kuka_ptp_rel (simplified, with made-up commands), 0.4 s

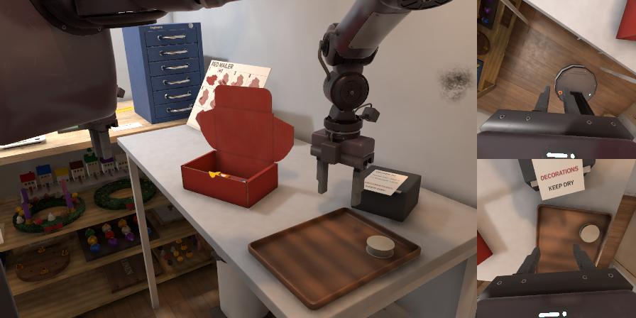R joints 93 63 -115 101 -68 -2 139, 445 -333 101, 0 1 -100, -21 -98 -1, 66. L joints 91 72 -111 130 -74 -13 147, 325 267 120, 0 0 -100, 0 -100 0, 25. Torso joints 871. Base. Camera -201 -569 441, 75 56 -36, 58 -81 -5

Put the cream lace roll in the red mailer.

R: PTP_REL {A1 -2.06, A2 7.84, A3 -1.62, A4 -6.77, A5 3.74, A6 1.05, A7 -7.13}
L: PTP_REL {A1 0.17, A2 0.05, A3 0.11, A4 0.00, A5 -0.19, A6 0.25, A7 0.00}
SET_torso({t1 -1.5})
